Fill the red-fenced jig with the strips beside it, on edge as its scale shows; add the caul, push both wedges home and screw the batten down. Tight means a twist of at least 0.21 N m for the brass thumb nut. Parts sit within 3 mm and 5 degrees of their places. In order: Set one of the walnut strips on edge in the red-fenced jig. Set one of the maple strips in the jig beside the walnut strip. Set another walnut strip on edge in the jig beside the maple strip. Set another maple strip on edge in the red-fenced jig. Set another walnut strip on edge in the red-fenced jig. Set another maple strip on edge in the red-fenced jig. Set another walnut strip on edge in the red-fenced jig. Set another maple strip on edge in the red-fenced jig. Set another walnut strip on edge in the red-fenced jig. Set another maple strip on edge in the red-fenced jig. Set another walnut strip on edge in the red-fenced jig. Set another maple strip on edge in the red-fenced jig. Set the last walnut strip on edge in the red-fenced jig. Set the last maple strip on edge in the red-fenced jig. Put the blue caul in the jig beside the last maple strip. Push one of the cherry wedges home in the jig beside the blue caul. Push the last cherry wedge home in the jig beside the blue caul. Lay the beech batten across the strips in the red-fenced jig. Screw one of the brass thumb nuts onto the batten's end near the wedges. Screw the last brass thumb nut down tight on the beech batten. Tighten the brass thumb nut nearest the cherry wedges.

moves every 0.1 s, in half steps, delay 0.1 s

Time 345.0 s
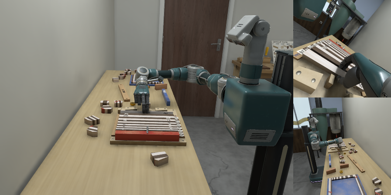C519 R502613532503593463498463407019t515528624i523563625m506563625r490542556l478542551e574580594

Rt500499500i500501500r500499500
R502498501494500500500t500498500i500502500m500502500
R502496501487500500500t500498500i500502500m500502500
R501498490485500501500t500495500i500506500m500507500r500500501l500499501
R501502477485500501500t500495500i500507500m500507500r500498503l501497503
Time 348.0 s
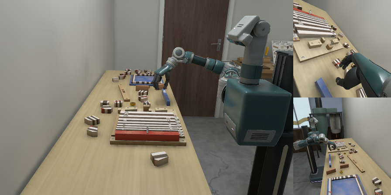C519 R529600600494600497407493463033t515523624i523571625m506571625r490540566l478539559e627575591

R539518610506554489500
R534536594505546491500
R521548556504528495500
R507552522503512497500
R501536503
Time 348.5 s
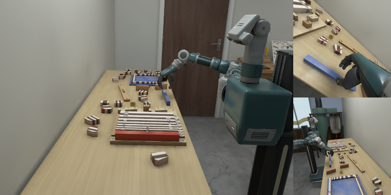C519 R536609620499600500400499496033t515523624i523571625m506571625r490540566l478539559e632573589

R499514497
R499502497
R499500497
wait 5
R499498497
hold
hold
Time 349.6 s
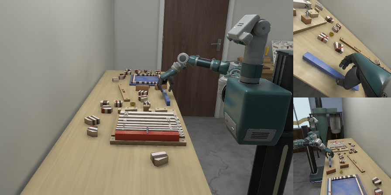C519 R536612621500600501400500497033t515523624i523571625m506571625r490540566l478539559e632573589

hold
R501514496497500501500t500505500i500496500m500495500
R503528497
R503532499497502501500t500505500i500496500m500495500
R501528498t500504500i500496500m500495500
R501518498500500500500t500504500i500496500m500495500
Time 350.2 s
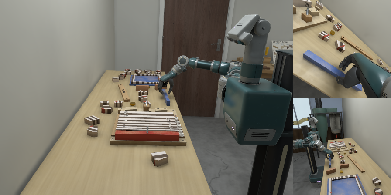C519 R536618621499600499400499498023t515528624i523567625m506566625r490540566l478539559e633573588

R501508498t500504500i500496500m500494500
Rt500504500i500496500m500499500
Rt500499500i500496500
Ri500496500
R499498497t501506498i500499499m500495498
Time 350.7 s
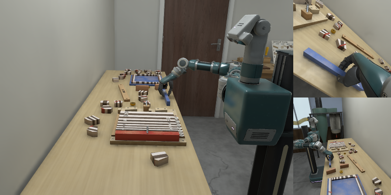C519 R536620621499600499400499497018t515530625i524562625m507563626r490540566l478539559e633573588

R499494497t501514497i499497499m499493498r500500497l501500498
R501486498t502518495i499496498m499492497
R501464498t501516495i499494498r500500497l501500497
R499440496t501514496i499493498m500491497r500500497
R496418488500496500500r500500497l500500498
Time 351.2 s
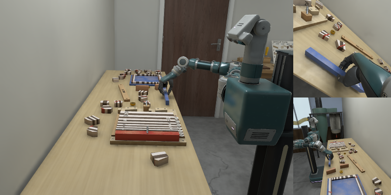C519 R536614621499600499400499497015t515532624i523563625m506562626r490540563l479539557e633572588

R489408475500488500500m500491496r500500497l500500498e478500509
R477424444500472500500e468504514
R466450413500456500500r500501497l500501498e463510517
R458474395500448500500
R456494388500446500500t500515495m499492497r500501498l500501498
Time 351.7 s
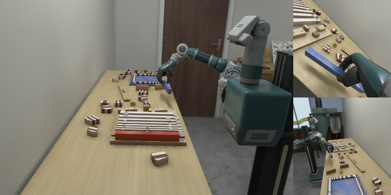C519 R531596606499600499404499473015t516531625i523562625m507561625r490541559l479540554e625573592

R456500386498444499500
R456500386498442499500r499501498l500501498
R454500385498442499500
R454498385498444499500
R456498386500444500500
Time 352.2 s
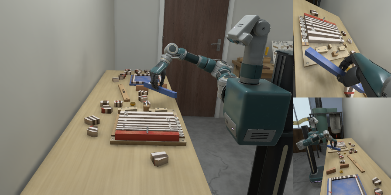C519 R518596575500600499432499427015t515531624i523562625m506561626r490542556l478542551e606574596

R459500385500444500500
R459500385497444501500
R458500387497444501500
R459510391500446500500
R464520401500452500500e398508476
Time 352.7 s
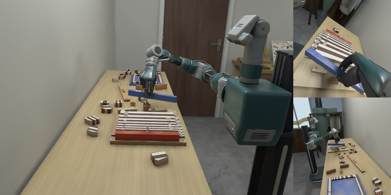C519 R506596545500600499479499402015t515531624i523562625m506561626r490542556l478542551e575577594

R479534438498470499500e446506486
R494540473497488501500
R502528494499496502500t499514496r500501500
R501510498
hold
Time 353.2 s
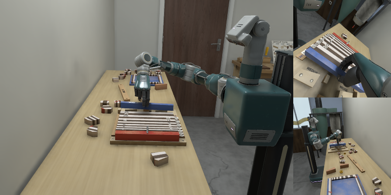C519 R502604533501600499499499400015t515531624i523562625m506561626r490542556l478542551e568579592

R501500496
hold
R503498499
hold
hold
R503498499
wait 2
R504506501499500497500
